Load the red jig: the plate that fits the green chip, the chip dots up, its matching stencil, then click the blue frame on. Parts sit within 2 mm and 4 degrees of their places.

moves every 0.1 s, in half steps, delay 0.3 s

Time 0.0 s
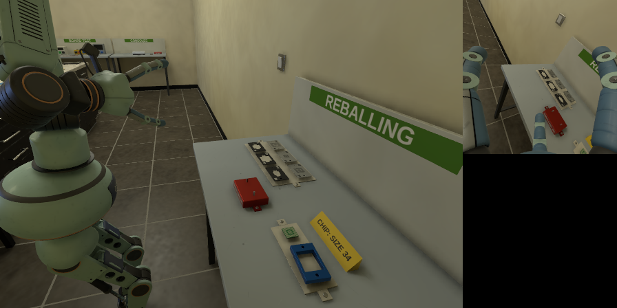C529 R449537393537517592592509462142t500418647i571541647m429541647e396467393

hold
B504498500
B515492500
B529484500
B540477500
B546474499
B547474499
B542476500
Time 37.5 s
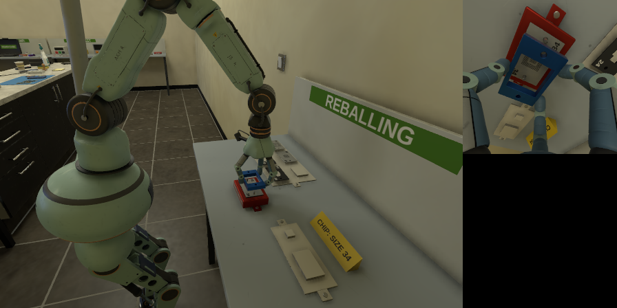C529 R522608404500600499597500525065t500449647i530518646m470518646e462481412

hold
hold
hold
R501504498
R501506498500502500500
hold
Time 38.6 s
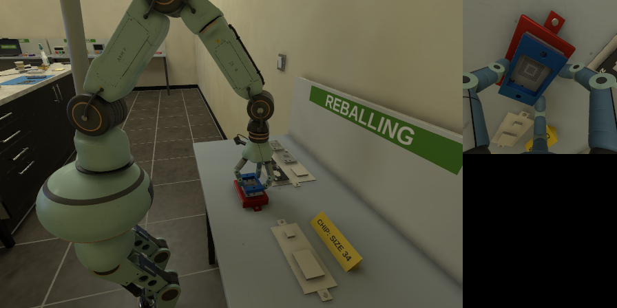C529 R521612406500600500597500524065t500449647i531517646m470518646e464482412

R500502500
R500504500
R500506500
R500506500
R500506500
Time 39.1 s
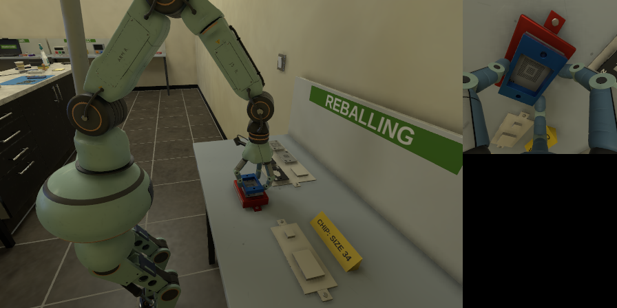C529 R521612406500600500597500524065t500449647i531517646m470518646e464483412

R500506500
hold
hold
hold
Rt500521497i493489497m509487496
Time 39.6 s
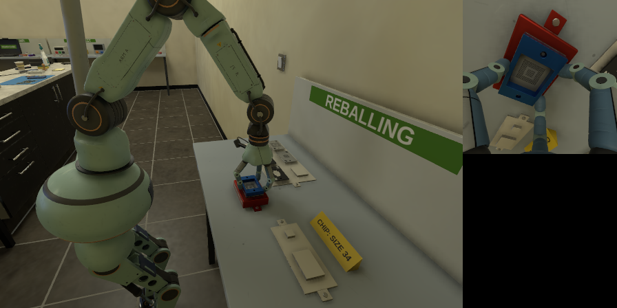C529 R521614406500600500597500524065t500449647i531517646m470518646e466484412

R500502500t500523496i491487496m511485495
R500504500t500521497m511485495
R500504500t500520497
R500506500m510485495
R500508500
Ri493487497m509485495
hold
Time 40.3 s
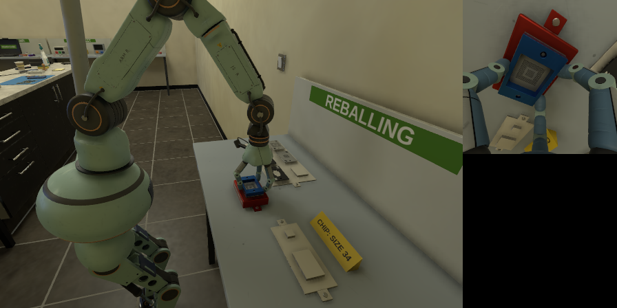C529 R521615406500600500597500524063t500449647i530517646m471517646e466484412

Ri494487497m508484495
hold
hold
R498502499
R498498499
R498496499
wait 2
Rt500516498i496490498m507489497
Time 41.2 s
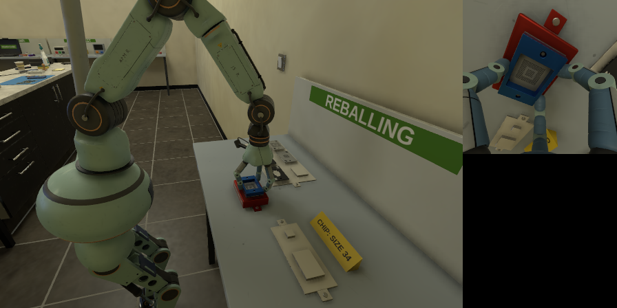C529 R521614406500600500597500524064t500449647i530517646m471517646e466484412

Rt500505499i499496499m502496499
R498496499t500499500i501500500m499500500
Rt500497500i503501500m497501500
Rt500495500i504502500m496502500
Rt500492500i516508500m484508500
Rt500496500i517509499m482509499
Rt500503500i511506500m487506500
Rt500508500i502502500m497501500
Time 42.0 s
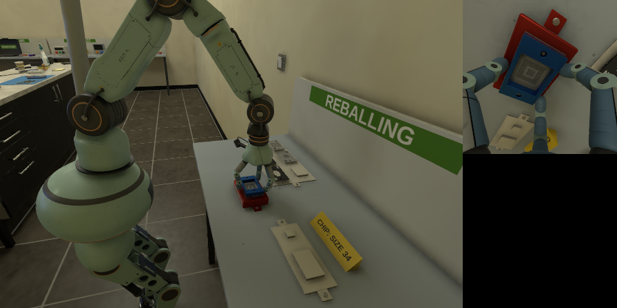C529 R521614405500600500597500524073t500444646i534520646m468520646e465484412

hold
Rt500503500
hold
hold
R502480501t500501500
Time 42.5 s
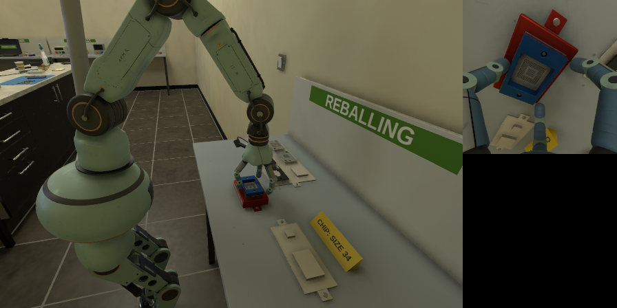C529 R521614405500600500597500524090t500447646i546526647m454526646e465483412

R502460501t500494500i505503500m495503500
R500440500500500494500t500488500i509505500m491505500
R500428500499500489500t500490500
R500432500499500479500t500496500
R502444501497500470500
R502448501496500467500
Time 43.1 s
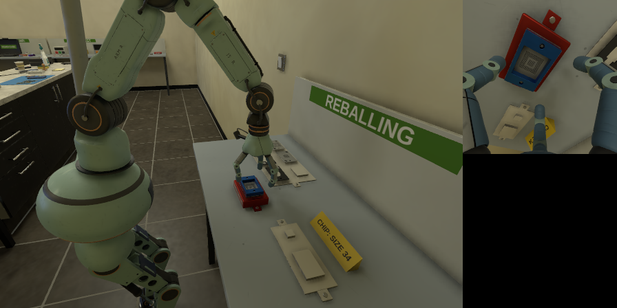C529 R522604406503600500597497524104t500439647i552530647m448530647e460479413

R503448499496500467500
R503454499499500470500
R503462499500500475500
R502472501497500482500
R502482501497500489500
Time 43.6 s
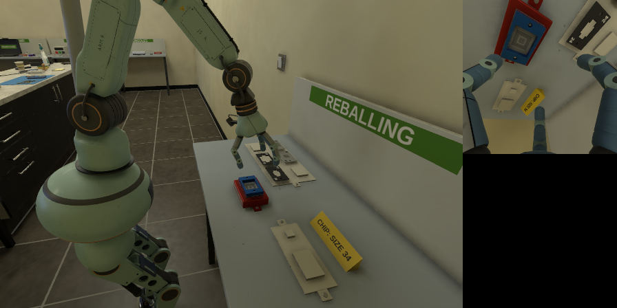C529 R523588405530595497592471525110t500437647i554531647m446531646e442469414

R500492500500500494500
hold
hold
hold
hold
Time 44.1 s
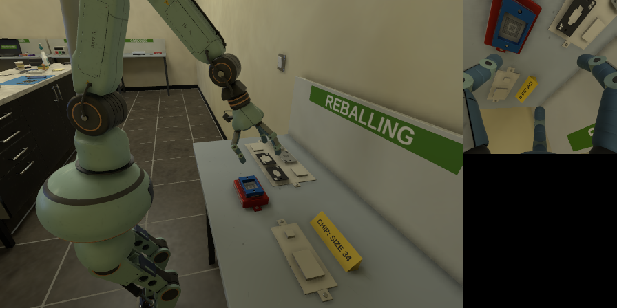C529 R524583405542591497588460525110t500437647i554531647m446531646e433466415

hold
hold
hold
hold
hold
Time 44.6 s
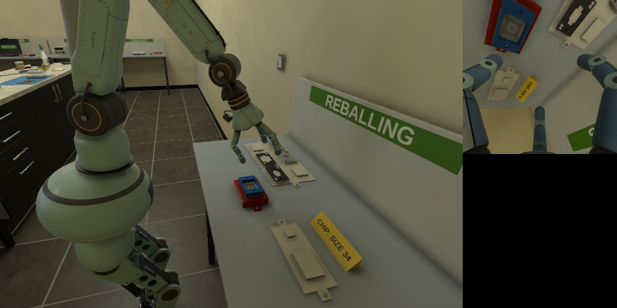C529 R524583405542591497588460525110t500437647i554531647m446531646e433466415

hold
hold
hold
hold
hold
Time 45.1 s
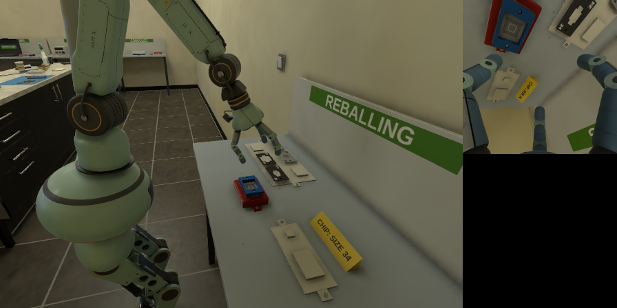C529 R524583405542591497588460525110t500437647i554531647m446531646e433466415

done
